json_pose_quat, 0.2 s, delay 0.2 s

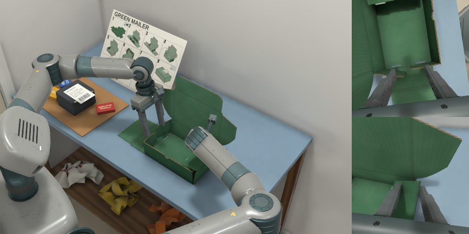R 718 36 82, 56 30 -77, 29 -94 -16, 45. L 621 255 83, 4 -17 -98, -98 -18 -1, 70. Base. Camera -82 -721 1237, 47 57 -67, 77 -64 0
{"right": {"position": [0.718, 0.036, 0.082], "rotation": [0.124, -0.933, -0.115, -0.317], "gripper": 0.045}, "left": {"position": [0.621, 0.255, 0.083], "rotation": [0.053, 0.764, -0.639, 0.070], "gripper": 0.070}, "base": [0.000, 0.000, 0.000]}

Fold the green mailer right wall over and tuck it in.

{"right": {"position": [0.719, 0.036, 0.070], "rotation": [0.109, -0.932, -0.111, -0.328], "gripper": 0.040}, "left": {"position": [0.621, 0.255, 0.075], "rotation": [0.055, 0.764, -0.640, 0.065], "gripper": 0.071}}
